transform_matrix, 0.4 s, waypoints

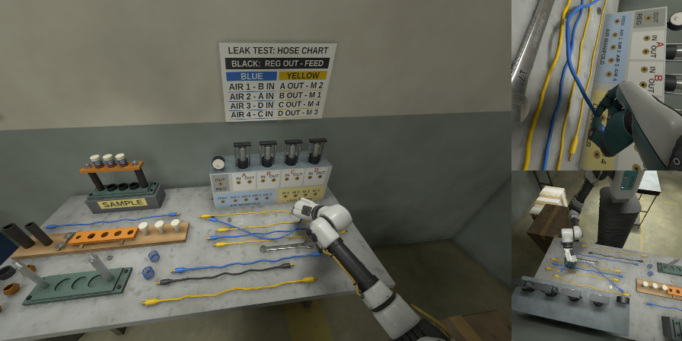R 513 -434 908, 48 -52 -71, 73 68 0, 0, tips 18 39 105, 18 55 110, 6 45 62, -10 44 56, -22 42 51. Base. Head -22 33. Camera 83 -39 1498, 77 -31 -56, -38 -93 0
matrix: -0.483 0.730 0.483 0.513 0.517 0.683 -0.516 -0.434 -0.707 0.000 -0.707 0.908; gripper: 0.000; thumb: 0.018 0.039 0.105; index: 0.018 0.055 0.110; middle: 0.006 0.045 0.062; ring: -0.010 0.044 0.056; little: -0.022 0.042 0.051
base: 0.000 0.000 0.000
head: -0.385 0.578

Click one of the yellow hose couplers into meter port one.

matrix: -0.237 0.951 0.197 0.468 0.736 0.308 -0.603 -0.451 -0.635 0.002 -0.773 0.908; thumb: 0.021 0.063 0.088; index: 0.025 0.029 0.087; middle: 0.006 0.045 0.061; ring: -0.010 0.044 0.055
base: 0.000 0.001 -0.001
